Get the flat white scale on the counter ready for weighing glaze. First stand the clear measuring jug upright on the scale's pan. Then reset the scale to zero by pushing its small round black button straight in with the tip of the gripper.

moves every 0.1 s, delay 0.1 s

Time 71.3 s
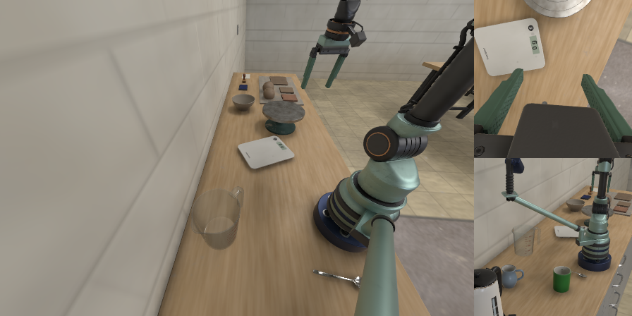C544 R571555393498599511599501512080

hold
R494501498500498500500
R484502494500494500500
R472504488501490500500
R461506483501486500500
R456506480501483500500
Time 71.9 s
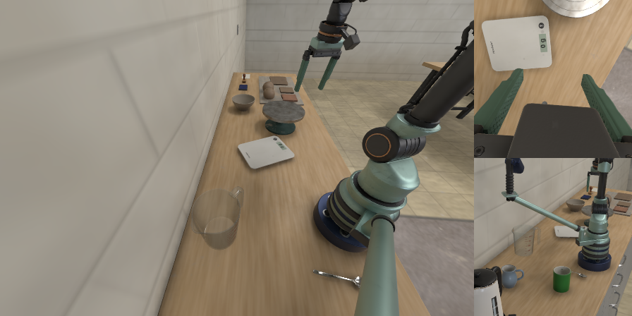C544 R563556389497599512597500523080

R455506477502482500500
R456506475502482501500
R459506473502482501500
R460506472503482501500
R461506470503482501500
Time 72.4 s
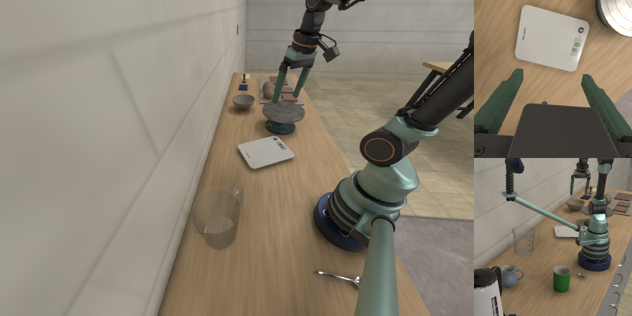C544 R540560377492599513584500554080

R463506468502481501500
R465506466502481501500
R466506464502482502500
R468506463502482502500
R470506461502482502500
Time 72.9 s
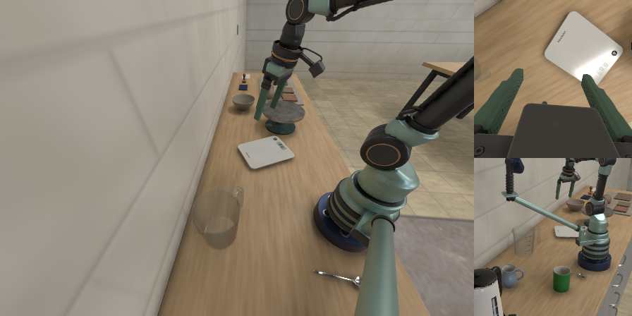C544 R522563360484598514561499579080

R472507460502482502500
R474508458502482502500
R475508457502481502500
R477508456502481503500
R480508454501482503500
